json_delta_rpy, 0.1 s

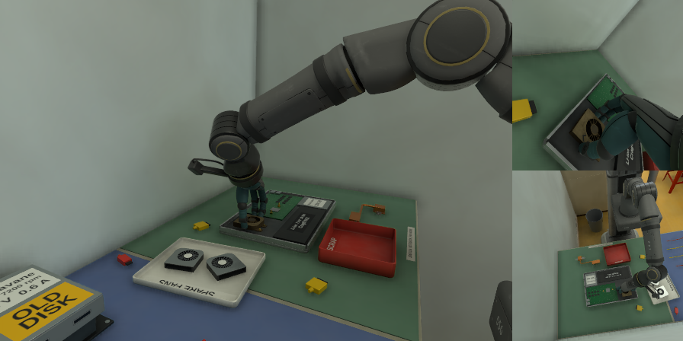R 584 -139 20, 0 0 -100, 3 -100 0, 44, tips 13 11 104, 17 67 105, 3 67 105. Base. Camera 313 401 284, 42 -87 -26, -90 -44 2

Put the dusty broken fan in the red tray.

{"arm": {"rotation": {"roll": 0.9, "pitch": 0.1, "yaw": 0.0}, "grip": 0.36}}
